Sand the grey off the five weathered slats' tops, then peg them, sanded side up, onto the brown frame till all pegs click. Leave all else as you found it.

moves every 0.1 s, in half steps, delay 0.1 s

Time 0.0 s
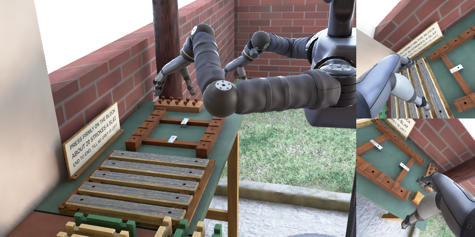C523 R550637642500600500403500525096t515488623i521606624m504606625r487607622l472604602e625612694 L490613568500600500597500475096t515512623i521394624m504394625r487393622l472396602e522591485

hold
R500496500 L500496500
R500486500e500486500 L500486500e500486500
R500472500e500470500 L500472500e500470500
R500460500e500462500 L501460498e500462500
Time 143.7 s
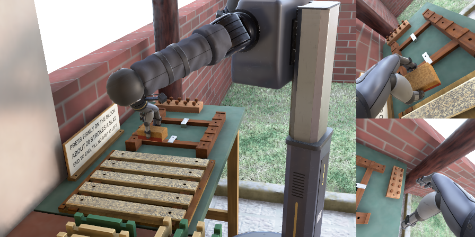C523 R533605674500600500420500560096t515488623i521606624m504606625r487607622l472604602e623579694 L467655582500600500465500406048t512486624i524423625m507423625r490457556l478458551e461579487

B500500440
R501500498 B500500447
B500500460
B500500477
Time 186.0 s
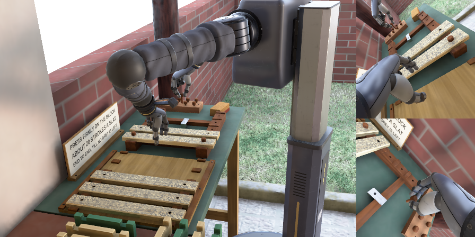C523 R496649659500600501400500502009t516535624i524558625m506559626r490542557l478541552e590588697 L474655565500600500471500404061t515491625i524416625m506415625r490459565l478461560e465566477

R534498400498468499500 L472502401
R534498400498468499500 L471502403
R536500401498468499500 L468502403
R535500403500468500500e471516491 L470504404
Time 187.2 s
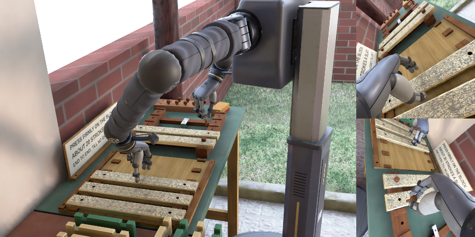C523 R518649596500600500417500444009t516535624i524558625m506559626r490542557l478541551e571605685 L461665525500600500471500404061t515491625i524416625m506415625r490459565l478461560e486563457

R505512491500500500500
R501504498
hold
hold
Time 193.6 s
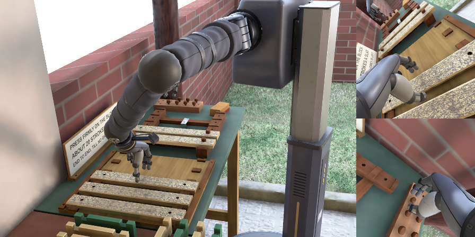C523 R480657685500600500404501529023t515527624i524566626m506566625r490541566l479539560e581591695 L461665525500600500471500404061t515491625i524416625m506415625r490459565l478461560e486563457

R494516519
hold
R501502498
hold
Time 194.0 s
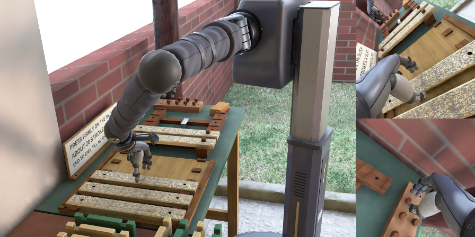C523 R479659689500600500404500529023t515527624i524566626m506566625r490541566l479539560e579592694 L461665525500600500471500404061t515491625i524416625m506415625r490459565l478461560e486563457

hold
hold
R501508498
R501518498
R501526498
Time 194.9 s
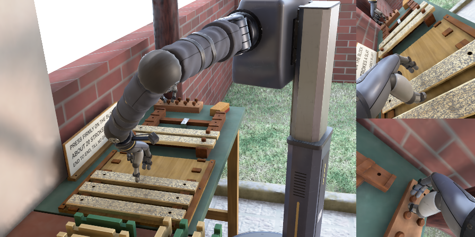C523 R479665689500600500404500529017t515530624i524562626m506563625r490541566l479539560e579595693 L461665525500600500471500404061t515491625i524416625m506415625r490459565l478461560e486563457

Rt500504500i500494500m500495500
Rt500499500i500494500m501500500
Rt500505499i499497499m500497499
R500494500t501514495i498495497m500493496r500500497l500501498
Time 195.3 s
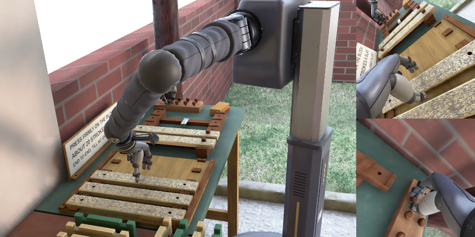C523 R479666689500600500404500529012t515532625i524557626m506560626r490541566l479539560e579595693 L461665525500600500471500404061t515491625i524416625m506415625r490459565l478461560e486563457

R500486500t502521492i498492496m499490495l501500497
R500462500t502516494i499493497m499492496
R500440497t501514495r500500497l501500497e504470514
R493432475t501513496m500491496e495470512
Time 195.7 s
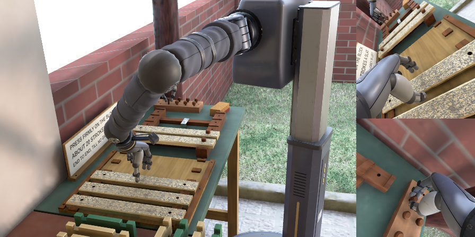C523 R479662689500600500404500529008t516535624i524556625m506560625r490541564l479539557e579594693 L461665525500600500471500404061t515491625i524416625m506415625r490459565l478461560e486563457

R482438447500496500500r500500497l500500497
R472460422500490500500
R465486406500484500500t501515495r499500497l500500498
R464498399500480500500l500501498
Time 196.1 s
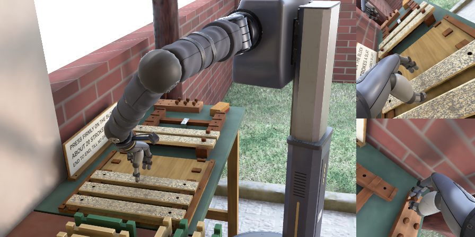C523 R475649678500600500403500526008t516534624i524556625m506560625r491540561l479539554e576590694 L461664525500600500471500404061t515491625i524416625m506415625r490459565l478461560e486563457

R463498396498478499500r500501497e443510477
R465498397500476500500m499490496e440506474
R464498399500476500500r500501498l500501499e440506471
R464498399500476500500
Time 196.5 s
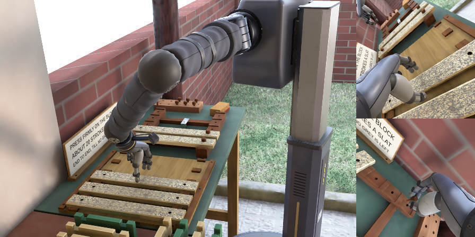C523 R467649656500600500400500509008t516534624i524556625m506560625r490541558l479540552e564593689 L461665525500600500471500404061t515491625i524416625m506415625r490459565l478461560e486563457

R464496399500476500500
R465498397500478500500r500501499l500501499
R466498399499480502500
R468500406499482502500e445502454
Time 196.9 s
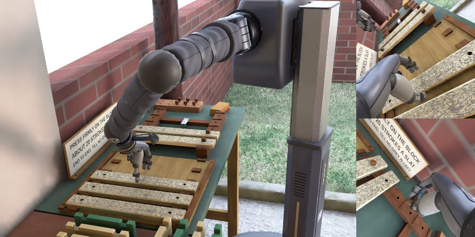C523 R459649633500600501400500491008t516535624i524556625m506560625r490542557l478541551e550595680 L461665525500600500471500404061t515491625i524416625m506415625r490459565l478461560e486563457

R472502420500484500500
R481510446500490500500
R491516474
R497514492
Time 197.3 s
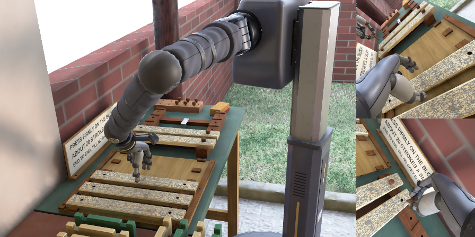C523 R453649615500600500402500480008t516535624i524556625m506560625r490542556l478542551e539596671 L461665524500600500471500404061t515491625i524416625m506415625r490459565l478461560e486563457

hold
R502500501
hold
hold
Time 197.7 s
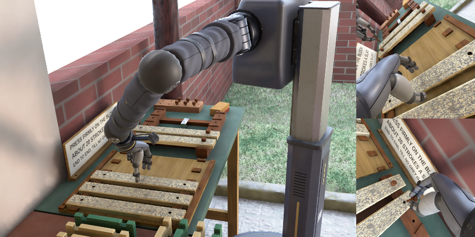C523 R452651614500600500402500480008t516535624i524556625m506560625r490542556l478542551e539597669 L461665525500600500471500404061t515491625i524416625m506415625r490459565l478461560e486563457

R503508500
R503516500
R503516500
R500512500
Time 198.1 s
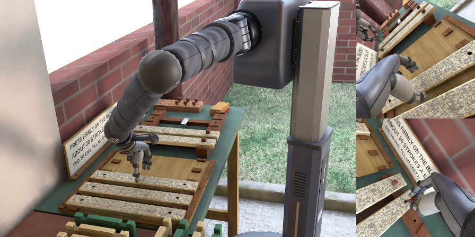C523 R453653614500600500402500480008t516535624i524556625m506560625r490542556l478542551e539598669 L461665525500600500471500404061t515491625i524416625m506415625r490459565l478461560e486563457

R500512500
R500512500
R500514500
R501516498
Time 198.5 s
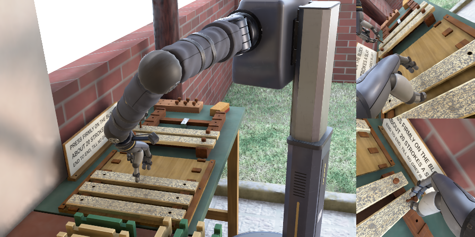C523 R452656614500600500402500480008t516535624i524556625m506560625r490542556l478542551e540599669 L461665524500600500471500404061t515491625i524416625m506415625r490459565l478461560e486563457

R503520500
R502524501
R502518501m500489495r499501500
R503508500t501518494i497492497m500488494
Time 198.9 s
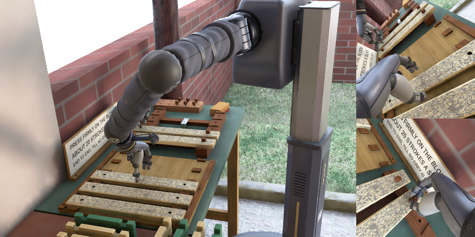C523 R453660614500600500402500480008t516535624i524556625m506560625r490542556l478542551e540601668 L461665524500600500471500404061t515491625i524416625m506415625r490459565l478461560e486563457

Rt501520493i497491497
hold
Rt501515495i499494498m499491496 L500502500
R500504500t500505499i500498499m500497499 L502512501
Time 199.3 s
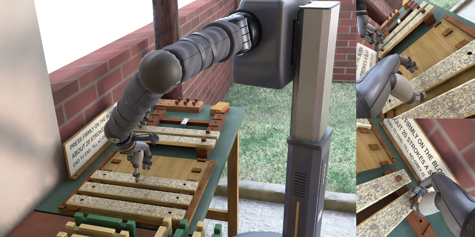C523 R453660614499600500402499480008t516534624i523555625m506559625r490543556l478542551e540601667 L461665524500600500471500404061t515491625i524416625m506415625r490459565l478461560e486563457

R498502499t500499500i500501500m500501500 L502522501
Rt500498500i500502500m501502500 L500528500
R500500500t500497500i500504500m500503500 L498530499t500496500i500504500m500504500
R500490500t500496500i500505500m500504500 L500522500t500495500i500505500m500505500
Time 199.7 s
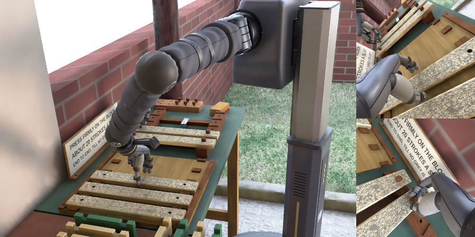C523 R453660614500600500402500480012t515532624i524557625m506561625r490543556l478542551e540601667 L461669525500600500471500404061t515491625i524416625m506415625r490459565l478461560e483564458

R500476500t500495500i500509500m500505500r500498503l500499504 L500512500i500505500m500505500
R500468500t500498500i500506500m500503500r500499503l500499503 L502504501t500496500i500505500m500505500
R497470500t500499500i500504500r500498506l501498506 Lt500496500i500505500m500505500
R481480497l500500503 Lt500496500i500505500m500505500
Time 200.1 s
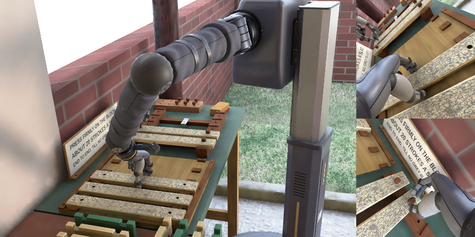C523 R452656614500600500402500480023t515528624i524565625m506566625r490542558l478541553e540600668 L461672525500600500471500404051t515486625i524421625m506421626r490459565l478461560e481565460

R468492494l500500503 Lt500500499i500501500m500501500
R476502495r500500502l500500502e483490486 Lt501491499i500504500m500504499r500500499l501500499
R491508498r500500502 Lt501482497i499508498m500508497r500500497l501500497
R502516501 L500496500t502477496i499512498m500512497
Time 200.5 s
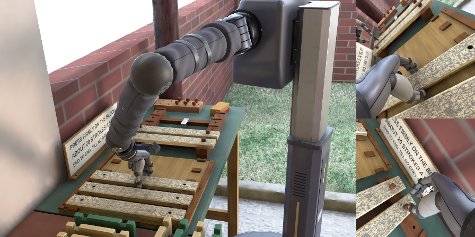C523 R448654613500600500402500480023t515528624i524566625m506566625r490541563l478540557e536598666 L461672525500600500471500404047t515485624i524423626m506423626r490459565l478461560e481565460

R504528501r500500502l501500501 L500488500t501478496r500500497
R504534501 L500474500t502477495i499513498m499513497r500500497l501499497
R506546502 L500462500
R506546502t499498501l500499501 L500452500r500500497
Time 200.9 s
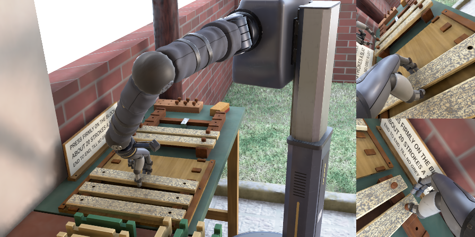C523 R448658613500600500402500480021t516529624i524566625m506566625r490541565l478540559e537599664 L461669525500600500471500404045t515483624i524424625m507424625r490459562l479461556e483564459

R507552504 L500450500r500499497l500500498
R506554505t501496502 L496456502
L492468503r500499497l500500498
Rt503493503l501500500 L490484505
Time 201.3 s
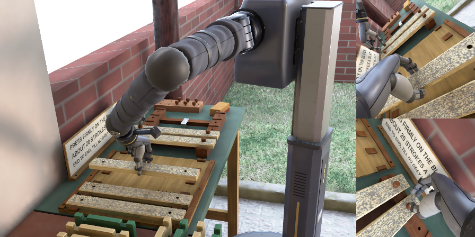C523 R448659612499600500402499479019t513532622i524566625m506566625r490541566l478539560e537600663 L463658524499600500471500404045t515484624i524424625m506424625r490459558l479460553e489561455

L492496503
Rt504492503 Lt501477495r500499499l500499499
Rt504492504
Rt504491504
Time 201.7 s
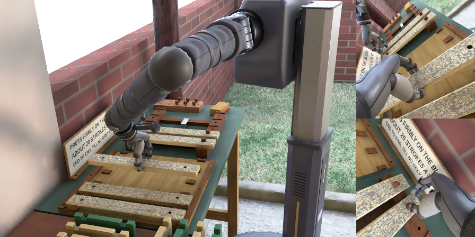C523 R448659612500600500402500479020t513531623i524566625m506566625r490541566l479539560e537600663 L462656524499600500471500404045t515484624i524424625m506424625r490458556l478460552e490561454

Rt505490504
L489504504
Rt505489503 L486504504
L488504505
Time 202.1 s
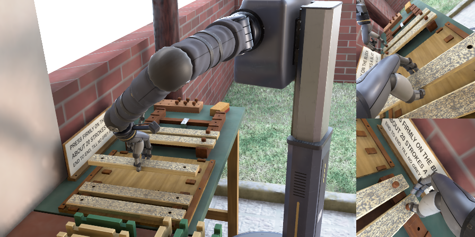C523 R448659612500600500402500479020t514531624i524566625m506566625r490541566l479539560e536600663 L462656524499600500471500404045t515484624i524424625m506424625r490458556l478459551e490561454

Rt505488502
L492502503
Rt506488502
hold
R509542505t506488503 L496502510
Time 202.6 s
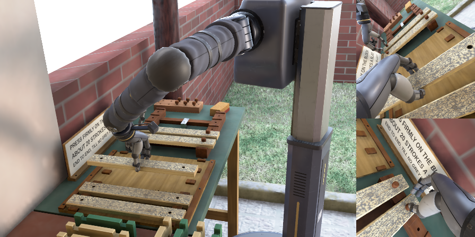C523 R448659612500600500402500479021t514530624i524566625m506566625r490541566l479539560e536600663 L461656525499600500471500404045t515484624i524424625m506424625r490458556l478459551e490561454

R509510505t506487503 L504502532
R511484515500504500500 L511500557
R519476536500508503500t502490501e522486538 L521498579
R532476560499512504500t497506498 L532496594
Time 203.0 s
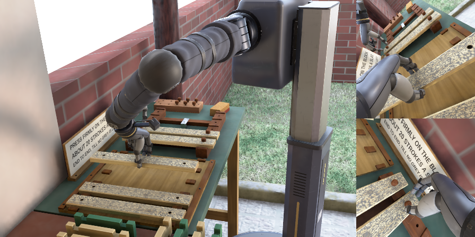C523 R449657615501600500402501481033t520518627i524566625m506566625r490541566l479539560e538600665 L462657534500600500471500404045t515484624i524424625m506424625r490458556l478459551e487562456

R545490582499514502500t495509498 L535498600
R549498593500516500500t496509498 L532498603
R549504593500516500500 L531500604e432514568
R546502593500516500500 L530500603
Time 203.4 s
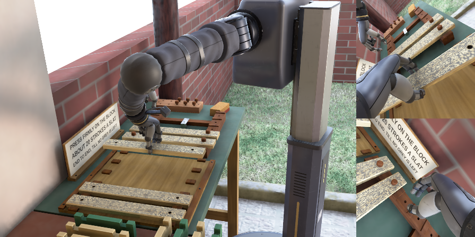C523 R459655633500600500400500493025t515526625i524566625m506566625r490541566l479539560e549598677 L470657556500600500470500404045t515484624i524424625m506424625r490458556l478459551e474566466

R547502595500518500500 L531498601
R550502594500518500500e565484541 L534498601
R552502593498518499500 L534498601
R549502593498518499500 L532498603
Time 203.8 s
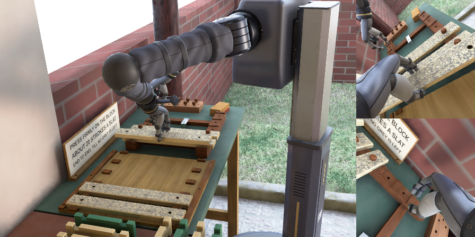C523 R470655654499600500400499506023t515527624i524566625m506566625r490541566l479539560e564596688 L477656579500600500470499405045t515484624i524424625m506424625r490458556l478459551e460570485

R549502593501516498500 L531500601
R549502593501516498500 L531500601
R549502593500516500500 L531500601e483528602
R549502593500516500500 L531502599e488522599
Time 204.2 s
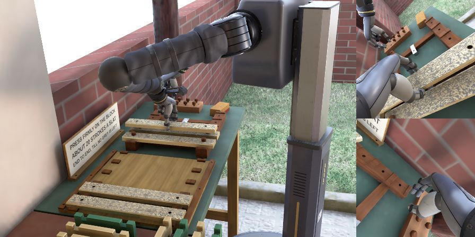C523 R481656675500600500402500519023t515527624i524566625m506566625r490541566l479539560e579593694 L484657602500600499471499404045t515484624i524424625m506424625r490458556l478459551e453577506

R547502592500514500500 L527508590
R541508578500512500500e540480511 L522520572
R528516553 L513532540
R516518530 L505534512
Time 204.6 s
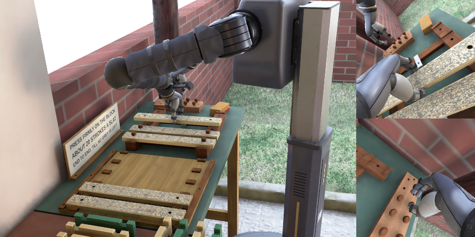C523 R491657693500600500404500529023t515527624i524566625m506566625r490541566l479539560e591588697 L490660620500600499471499404045t515484624i524424625m506424625r490458556l478459551e452583527

R506512508 L499518502
R502504501
Lt500477495m500512497r499499500l500499499
hold
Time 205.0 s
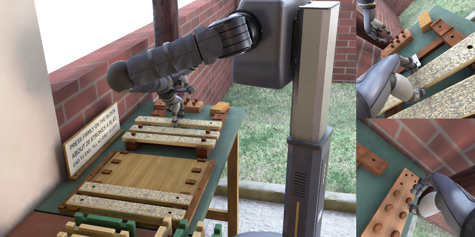C523 R492659696500600500404500529023t515527624i524566625m506566625r490541566l479539560e592588697 L490663621500600500471500404045t515484624i524424625m506424625r490458556l478459551e453586529

hold
hold
L503498497
L505496497
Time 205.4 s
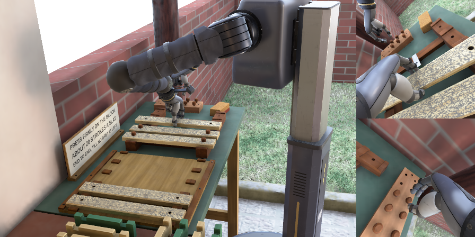C523 R492659696500600500404500529023t515527624i524566625m506566625r490541566l479539560e592588697 L490663621500600500471500404044t514483624i524424625m506424626r489457556l478458551e453586529

L507496498
hold
hold
hold
R500510500 L502500501500498500500
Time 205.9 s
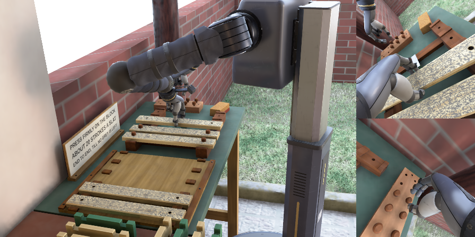C523 R492659696500600500404500529023t515527624i524566625m506566625r490541566l479539560e592588697 L491663620500600500471500404044t514483624i524424625m506424626r489457556l478458550e453587529

R500520500 L503502500500494500500t503477495m500512496
R500524500 L503506500
R501524498t500503500i500496500m500496500 L501510498
R500520500t500504500m500495500 L500512500
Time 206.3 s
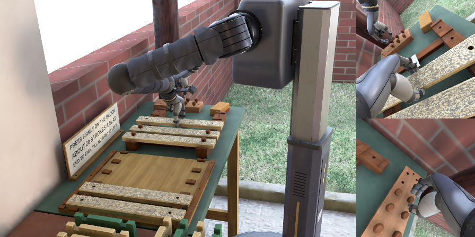C523 R492663696500600500404500529023t515527624i524566625m506566625r490541566l479539560e592590697 L491664620500600500473500404044t515484624i524424625m507424625r489457556l478458550e454588529

R500514500t500504500i500495500m500495500 L500510500
Rt500504500i500495500m500495500 L500510500
Rt500504500i500495500m500495500 Lt501482497i499509499m499508498
Rt500504500i500495500m500499500 Lt500494500i500503500m500503500
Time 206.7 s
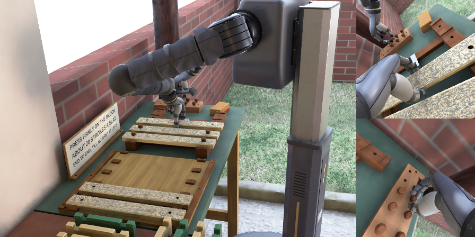C523 R492666696500600500404500529014t515531624i524560625m506561625r490541566l479539560e591591696 L491665621500600500473500404044t515484624i524425625m507425625r489457556l478458550e454589529

Rt500502499i499499499m500499499 L500508497t500501500i500499500m500499500
R500496500t500510497i499496499m500495498r500500499l500500499 L500506497t500502500i500497500m500497500
R500486500t501518494i498493497m500491496r500500497l500500497 Lt500502500i500496500m500496500
R500466500t501516495l501500497 L498494499t500503500i500495500m500496500
